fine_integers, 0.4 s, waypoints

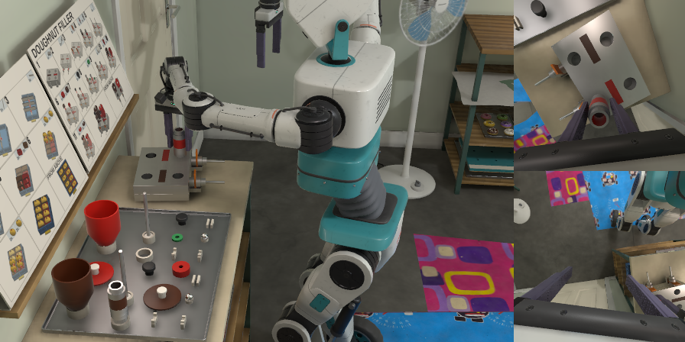R 382 -336 298, 0 0 -100, 0 100 0, 128. L 552 -14 97, 0 0 -100, 100 4 0, 50. Base. Camera -351 1618 1128, 31 -79 -52, -93 -37 1
38163,-33575,29759,4,31414,2,12800,55215,-1364,9726,21729,22672,33,5023,0,0,0

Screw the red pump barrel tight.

38153,-33569,29747,5,31414,1,12800,55162,-1382,9738,16957,26504,-54,4969,-4,-4,2
